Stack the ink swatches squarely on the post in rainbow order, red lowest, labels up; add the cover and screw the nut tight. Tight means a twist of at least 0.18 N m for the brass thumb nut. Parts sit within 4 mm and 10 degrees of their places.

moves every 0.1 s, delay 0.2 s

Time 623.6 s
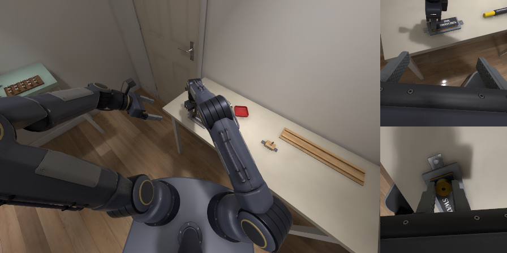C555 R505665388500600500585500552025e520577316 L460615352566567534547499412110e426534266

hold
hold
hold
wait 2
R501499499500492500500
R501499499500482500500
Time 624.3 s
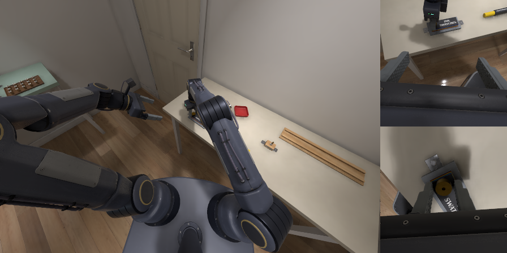C555 R505665388500600500589500546034e519577316 L460615353566567534547499412110e426534266

R501499499500471500500
R501499499500461500500
R500499499500453500500
R500499499500446500500
R501499499500444500500
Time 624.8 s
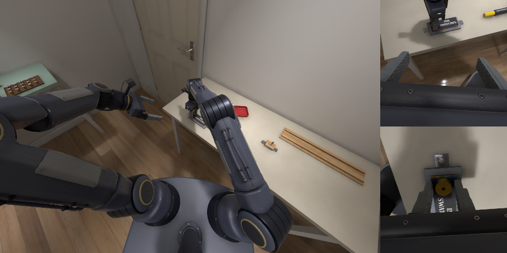C555 R505665388500600500549500587034e523577317 L460615352566567534547499412110e426534266

R501499499500443500500
R501499499500443500500
R501499499500442500500
R501499498500443500500
R501500498500444500500
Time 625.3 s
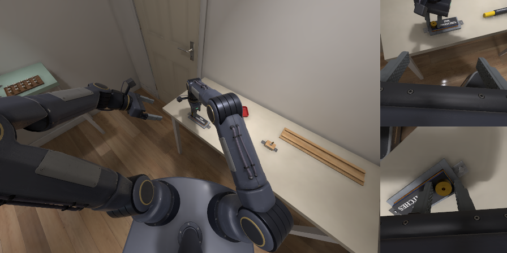C555 R505665388500600500449500586034e528576319 L460615352566567534547499412110e426534266

R500499499500443500500
R501499499500445500500
R501499499500449500500
R501499499500456500500
R500499499500466500500
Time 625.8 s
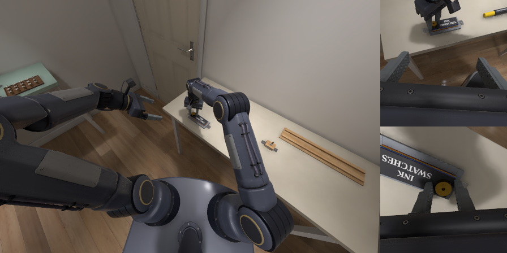C555 R505665388500600500400500503034e534576321 L460615352566567534547499412110e426534266

R500499499500476500480
R501500499500488500500
hold
hold
R501499498500500500500
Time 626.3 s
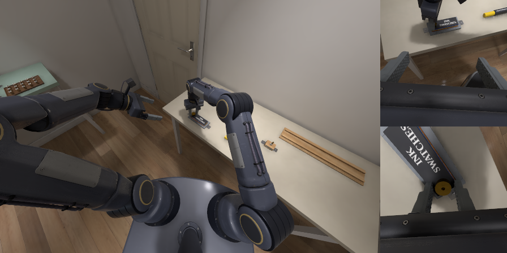C555 R505665388500600500406500466029e536577322 L460615352566567534547499412110e426534266

hold
hold
hold
R501499499500509500500
R501499499500518500500
R500499499500526500500
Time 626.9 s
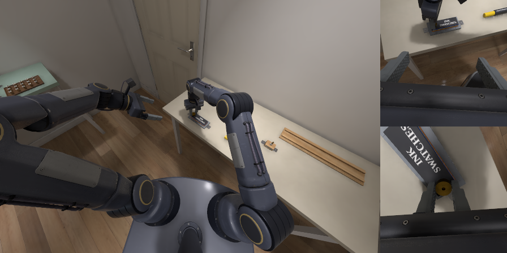C555 R505665388500600500406500467025e536577322 L460615352566567534547499412110e426534266

R500499499500530500500
R501499499500532500500
R501499499500533501500
R501499499500533501500
R501499499500533500500
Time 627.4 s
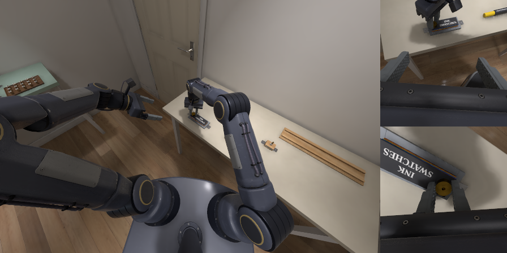C555 R505665388500600500402500518025e533576321 L460615352566567534547499412110e426534266

R500499499500532500500
R500499499500533500500
R500499499500532500500
R501499499501533500500
R501499499501533500500
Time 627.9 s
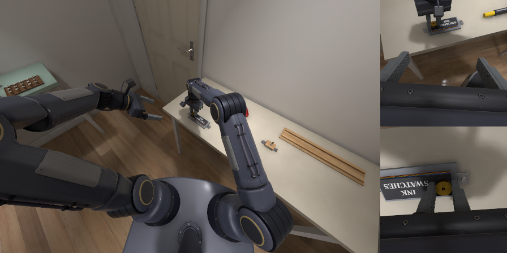C555 R505665388500600500429500571025e530576320 L460615352566567534547499412110e426534266

R501499498500533500500
R501499498500533500500
R501499499500533500500
R500499499500532500500
R500499499500532500500
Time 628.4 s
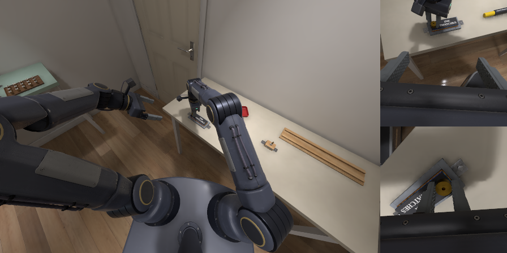C555 R505665388500600500488500599025e526576318 L460615352566567534547499412110e426534266

R501499499500533500500
R501499498500533500500
R501499498500529500500
R501499498500523500500
R501499498500513500500
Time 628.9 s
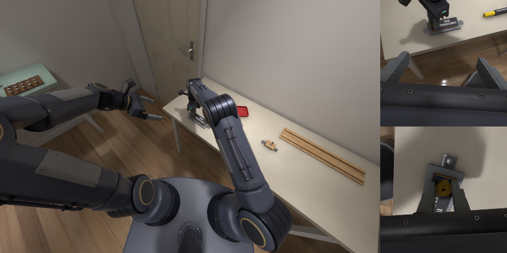C555 R505665388500600500544500590024e523577317 L460615352566567534547499412110e426534266

hold
R501499498500502500500
hold
hold
R501499498500501501510
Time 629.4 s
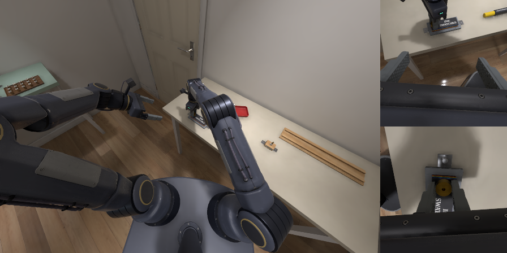C555 R505665388500600500554500584024e522577317 L460615352566567534547499412110e426534265

hold
hold
hold
R501498499500500500516
R501495499
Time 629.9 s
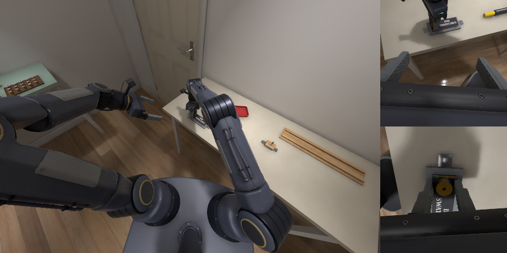C555 R505665388500600500554500584034e523576317 L460615352566567534547499412110e426534266

R501489499
R501480497502500500500
R502472495505500501500e499476485
R503467491511500504500e502459473
R505466487517500506500
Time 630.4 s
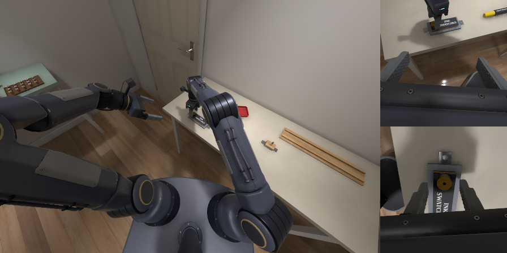C555 R505659387500600502554498584050e523574315 L460615352566567534547499412110e426534266

R506465483520500507500
R507468480520500507500
R508474480516500505500
R507480482511500503500
R505487486506500502500
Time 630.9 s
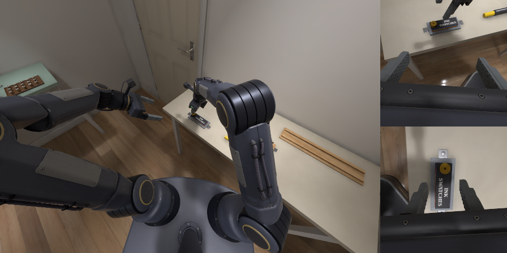C555 R508642380488594533555479580050e528549296 L460615353566567534547499412110e426534266

R504492489
hold
R501498497
hold
hold
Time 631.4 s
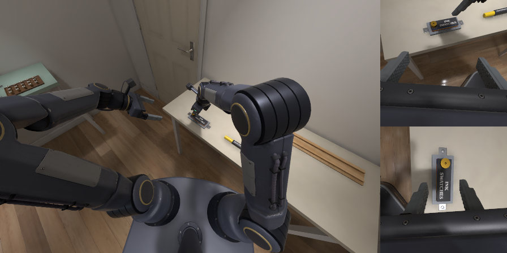C555 R509637374486591540556474579050e533541287 L460615353566567534547499412110e426534266

hold
hold
hold
hold
hold
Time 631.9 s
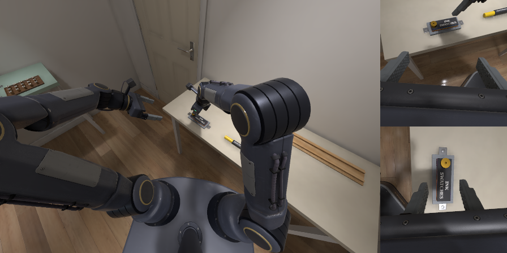C555 R509637374486591540556474579050e532541286 L460615353566567534547499412110e426534266

hold
hold
hold
hold
hold
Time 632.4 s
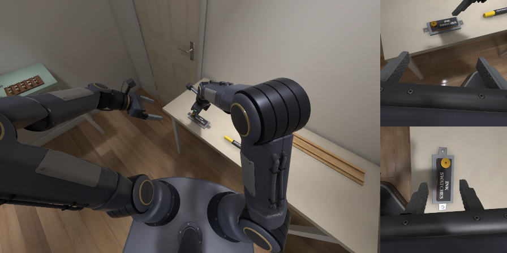C555 R509637374486591540556474579050e532541286 L460615353566567534547499412110e426534266

done
